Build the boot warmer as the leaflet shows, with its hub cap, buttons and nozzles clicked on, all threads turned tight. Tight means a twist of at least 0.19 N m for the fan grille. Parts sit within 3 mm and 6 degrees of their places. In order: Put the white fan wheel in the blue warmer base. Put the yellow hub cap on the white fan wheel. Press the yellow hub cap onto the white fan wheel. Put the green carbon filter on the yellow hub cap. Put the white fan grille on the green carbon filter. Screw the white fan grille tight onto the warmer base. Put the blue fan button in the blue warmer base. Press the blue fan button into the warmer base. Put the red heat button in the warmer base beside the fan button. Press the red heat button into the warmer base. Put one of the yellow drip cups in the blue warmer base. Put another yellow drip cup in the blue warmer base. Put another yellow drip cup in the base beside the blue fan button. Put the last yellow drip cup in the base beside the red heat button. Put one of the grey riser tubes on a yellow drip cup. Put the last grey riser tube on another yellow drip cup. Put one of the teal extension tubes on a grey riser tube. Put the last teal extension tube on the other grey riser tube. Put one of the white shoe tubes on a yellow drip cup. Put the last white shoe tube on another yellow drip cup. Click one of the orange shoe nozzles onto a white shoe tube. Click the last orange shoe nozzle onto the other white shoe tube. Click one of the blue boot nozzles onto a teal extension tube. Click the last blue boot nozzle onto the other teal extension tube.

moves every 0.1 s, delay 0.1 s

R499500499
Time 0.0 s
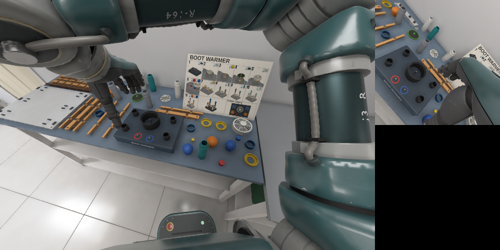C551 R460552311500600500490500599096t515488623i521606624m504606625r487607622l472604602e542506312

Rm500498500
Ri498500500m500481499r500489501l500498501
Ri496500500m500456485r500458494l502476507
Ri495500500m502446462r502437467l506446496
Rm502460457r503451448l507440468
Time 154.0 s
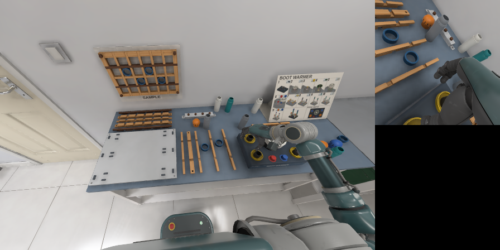C551 R577636335500600499445501583070t515504624i524589626m506589626r490540561l478540555e608603239

R459491538500504500500
R458491538501504500500r500500502
R459491538501503501500r500500501l500500502
R459491538501503501500
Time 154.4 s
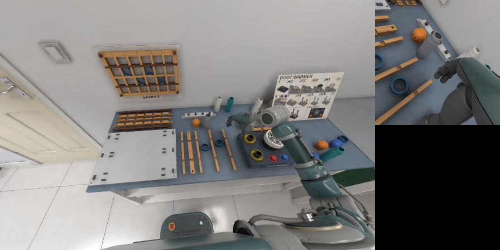C551 R559632353501600499449501586070t515504624i524590626m506589626r490540566l479540557e604606259

R460491538501504500500
R459492537501504500500l500499501
R460494536501503500500
R462496535501503500500
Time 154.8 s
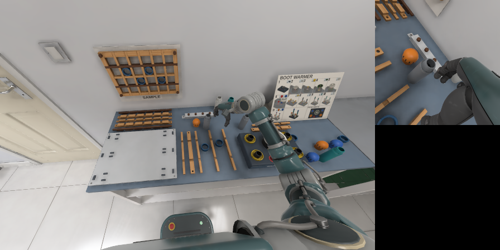C551 R542629368500600499454501589070t515504624i524590626m506589626r490540566l478539559e591610278

R467499530501503500500l501500500
R473501524501502500500
R484501513
R494500504
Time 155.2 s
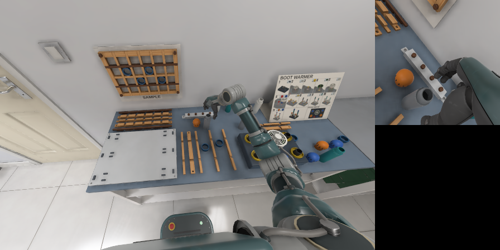C551 R530629380500600499457500590070t515504624i524590626m506589626r490540566l479539560e579610291

hold
hold
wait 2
Rt500505500i500497500m500495500
Ri500491500
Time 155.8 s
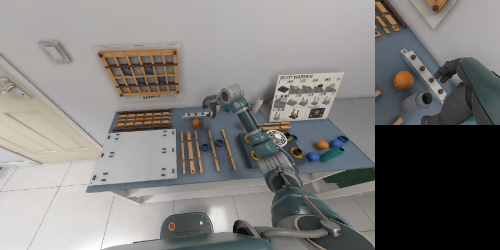C551 R529629381500600500457500590070t515504624i524590626m506589626r490540566l479539560e577610292

Rm500495500
Rt500504500i500498500m500495500
Rt500504500i500498500
Rt500504500
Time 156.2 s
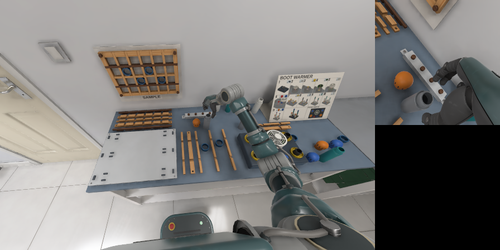C551 R529629381500600500457500590058t515509624i524582626m506583626r490540566l479539560e577610292

Rt500503500i500498499m500498499
Rt500501500m500499500
R499506499t500501500
R499517499
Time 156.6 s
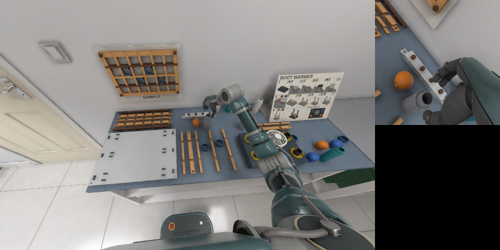C551 R529629381500600500457500590052t515513624i524580625m506580625r490540566l479539560e577610292

R499526498
R499527498
R499522498
R499516499
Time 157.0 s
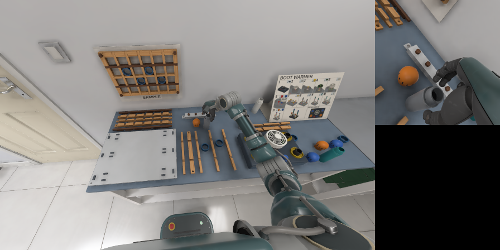C551 R529638381500600500457500590051t515513624i524580625m506580626r490540566l479539560e577613289

R499510499
hold
R499500499500501500500
hold
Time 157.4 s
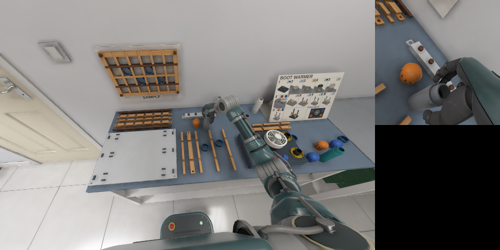C551 R529643381500600500457500590051t515513624i524580625m506580626r490540566l479539560e576614288

hold
Rt500505500i500495501m500494500
hold
Rt500505500i500495500m500494500
Rt500504500i500494500m500494500
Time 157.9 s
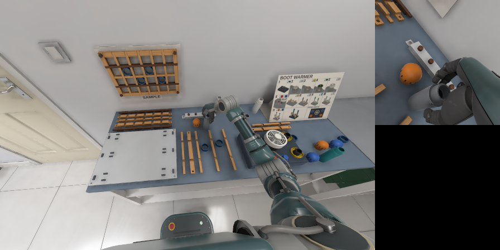C551 R529643381500600500457500590044t515517624i524576626m506575626r490540566l479539560e576614288

Rt500504500i500493500m500494500
Rt500504500i500494500m500494500
Rt500499500i500493500m500499500
Rt500508499i499496499m500496498
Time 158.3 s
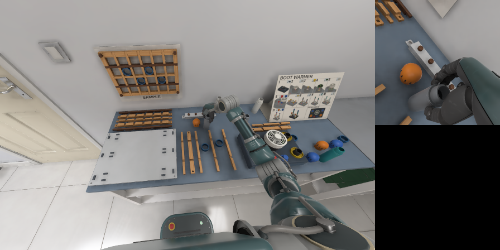C551 R529643381500600500457500590035t515520625i524570626m506570626r490540566l479539560e576614288

Rt502523494i498490497m500490496r500500498l500500498
Rt503535489i498486495m499485494r500500497
R500493499t502527492i499488496m499488495r500500497l501500497
R501483498r500500497
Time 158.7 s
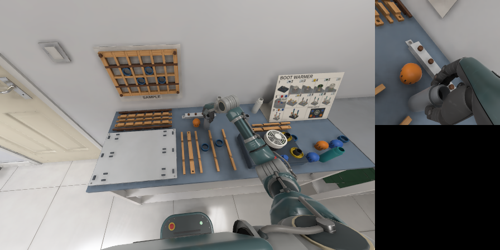C551 R529643381500600500457500590032t515521624i524568626m506569625r490540564l479539558e576614288

R506474495r500500497l501500498
R514472490500501500500r500500497l500500498
R524474485500502500500
R532478480500503500500r500501497l500500498
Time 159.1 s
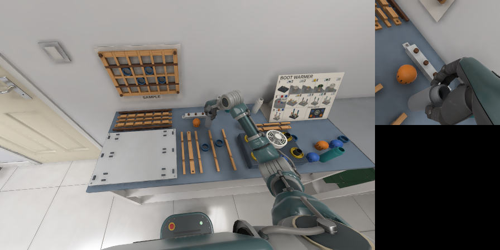C551 R532634379500600500458500591031t515522624i524568625m506569625r490540561l479539555e580612288

R539482477500504500500e526495479
R543484475500504500500r500501498l500501498
R544485474499504500500t503529491i498486496m500486495r500501498l500501498
R545485473499504499500t503532489i498484495m500484494
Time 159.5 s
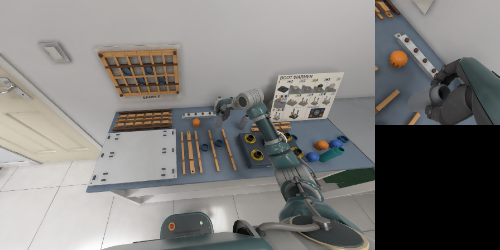C551 R548627371499600500463499593031t515522624i524568625m506569625r490541558l479540553e590610280

R545485473500504499500t503529491i498486496m500486495r499501499l500501499
R545485473500504500500t503527492i498487496r499501499l500501499
R545486473500504500500t502525493i498488497m500487496l500501499
R545487473499504500500r500502499
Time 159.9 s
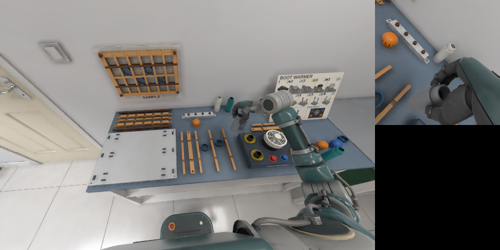C551 R564622361500600500467500595031t515522624i524568625m506569625r490542557l478541551e603604267

R540489476499503500500e515491471
R534492480500503500500t503527492i498486496m499486495r500501500
R523496486t503530490i498485495m499484494
R510498492499501499500t502525493i498487497m499487495
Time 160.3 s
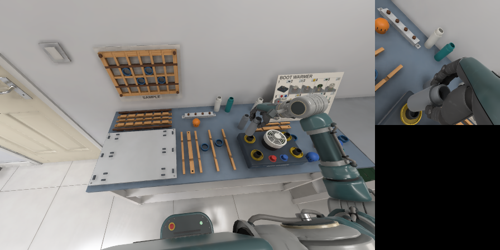C551 R584617351499600500473500596032t515522624i524568625m507569626r490543556l478542551e609600255

hold
hold
R499499500
R499504499
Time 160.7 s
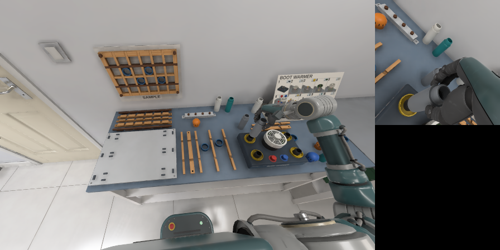C551 R587616349500600499474501596031t515522624i524568626m506569626r490543556l478542551e610599253

R498513499501500499500
R498518499
R498515499
R499512499
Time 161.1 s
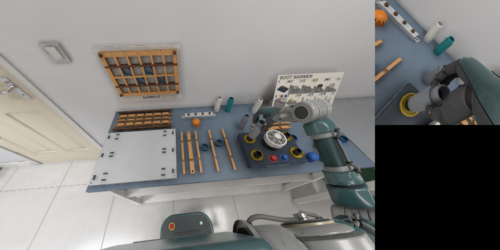C551 R586620349501600500474500596031t515522624i524568626m506569626r490543556l478542551e609601252

R499511499
R499511499
R499510499
R499509499
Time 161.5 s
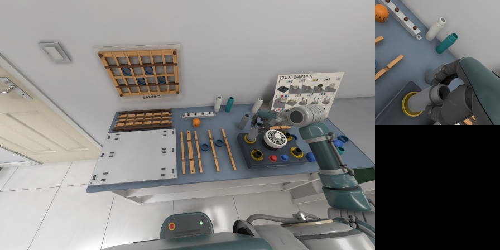C551 R586626349501600500474500596032t515522624i524568626m506569625r490543556l478542551e608603250

R499508499
R499506499
Rt503527492i498487496
R499503498500500500500t504531490i498485495m500485494
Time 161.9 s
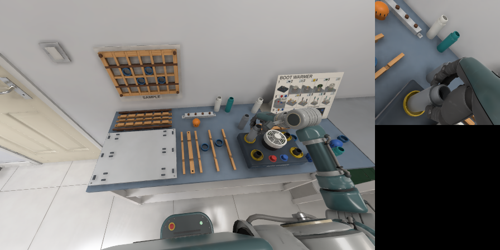C551 R587629349501600501474500596031t515522624i524568626m506569625r490543556l478542551e607604250

Rt504534488i497483494m499483493
Rt504536487i497482494
Rt502519496i499491498m500491497
R499501499t500499500i501500500m501500500
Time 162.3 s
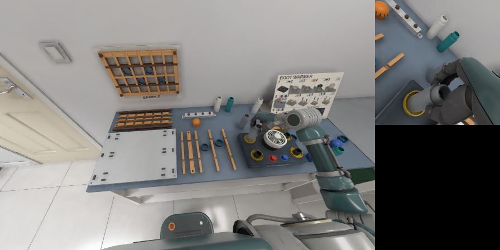C551 R587629349501600501474499596031t515522624i523568625m505569625r490543556l478542551e607604249

R499500499t500499500i501501500m501501500
Rt500499500i500502500m500502500
Rt500499500i500502500m500502500
Rt500498500i500503500m500502500
